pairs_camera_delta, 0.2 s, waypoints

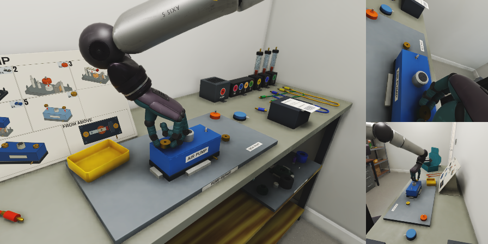R -41 43 518, -5 89 45, 98 -4 19, 20, tips 14 29 125, 24 63 125, 6 65 126, -10 40 66, -21 39 60. Camera 369, 5 -89 -45

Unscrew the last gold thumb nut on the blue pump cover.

position x=-1 y=+1 z=+0 rotation rx=+0.6 ry=-12.7 rz=-6.4 grip=-15 thumb thumb_x=+1 thumb_y=+2 thumb_z=+0 index index_x=+0 index_y=-3 index_z=+0 middle middle_x=+0 middle_y=-1 middle_z=+0 ring ring_x=+0 ring_y=+0 ring_z=+0 little little_x=+0 little_y=+0 little_z=+0
